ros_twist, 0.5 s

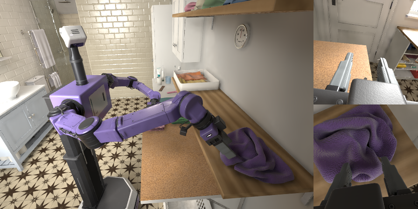R 773 -382 1256, 69 -6 -72, -9 -100 0, 56. L 443 59 1086, 4 -98 -18, -100 -4 0, 46. Base. Camera 597 -817 1647, -12 87 -47, 99 12 -3

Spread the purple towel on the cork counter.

right_twist: {linear: {x: 0.010, y: -0.001, z: -0.011}, angular: {x: 0.00, y: 0.00, z: 0.00}}
right_gripper: {position: 0.056}
left_twist: {linear: {x: 0.000, y: 0.000, z: 0.000}, angular: {x: 0.00, y: 0.00, z: 0.00}}
left_gripper: {position: 0.046}
cmd_vel: {linear: {x: 0.000, y: 0.000}, angular: {z: 0.000}}
